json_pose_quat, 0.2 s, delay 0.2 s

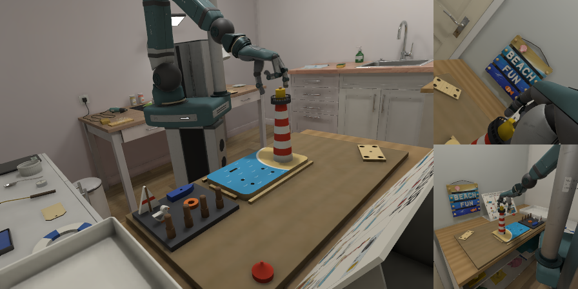R 209 451 1113, 10 23 -97, 31 92 25, 43, tips 15 7 125, 15 87 126, 7 44 74. Base. Camera 1002 603 1239, -86 -39 -34, -37 92 -12
{"arm": {"position": [0.209, 0.451, 1.113], "rotation": [0.030, 0.164, 0.978, 0.123], "gripper": 0.043, "thumb": [0.015, 0.007, 0.125], "index": [0.015, 0.087, 0.126], "middle": [0.007, 0.044, 0.074]}, "base": [0.000, 0.000, 0.000]}

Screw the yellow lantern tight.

{"arm": {"position": [0.222, 0.461, 1.130], "rotation": [0.102, 0.076, 0.990, 0.068], "gripper": 0.023, "thumb": [0.015, 0.021, 0.125], "index": [0.015, 0.072, 0.126], "middle": [0.007, 0.044, 0.075]}}
